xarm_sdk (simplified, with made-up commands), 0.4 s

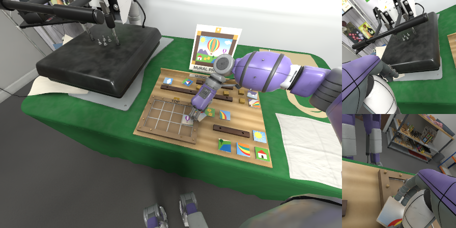R 415 -228 53, 1 0 -100, -45 89 0, 48, tips 15 14 125, 24 77 125, 6 76 125, -10 43 56. L 357 239 408, 0 0 -100, -100 0 0, 96, tips 15 12 123, 21 -106 124, 4 -106 125, -13 -107 122. Base. Head -16 57. Camera 158 -20 519, 52 -15 -84, -28 -96 0
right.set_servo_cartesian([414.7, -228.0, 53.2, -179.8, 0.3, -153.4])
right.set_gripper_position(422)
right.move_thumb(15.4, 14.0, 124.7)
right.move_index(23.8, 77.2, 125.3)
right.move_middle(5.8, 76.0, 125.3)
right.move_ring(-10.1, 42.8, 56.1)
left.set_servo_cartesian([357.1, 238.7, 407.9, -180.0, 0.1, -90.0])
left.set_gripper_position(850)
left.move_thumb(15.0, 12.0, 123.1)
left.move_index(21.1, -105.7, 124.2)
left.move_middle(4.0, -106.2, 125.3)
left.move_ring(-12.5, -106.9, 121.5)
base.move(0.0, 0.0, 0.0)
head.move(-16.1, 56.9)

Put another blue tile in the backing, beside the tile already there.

right.set_servo_cartesian([439.8, -138.0, 50.1, -179.9, 0.1, -122.5])
right.set_gripper_position(293)
right.move_thumb(15.8, 25.7, 123.4)
right.move_index(23.6, 74.2, 124.8)
right.move_middle(6.4, 69.0, 124.0)
right.move_ring(-10.1, 42.8, 56.0)
left.set_servo_cartesian([357.3, 239.0, 407.9, -180.0, 0.0, -90.1])
base.move(-0.1, 0.0, 0.0)
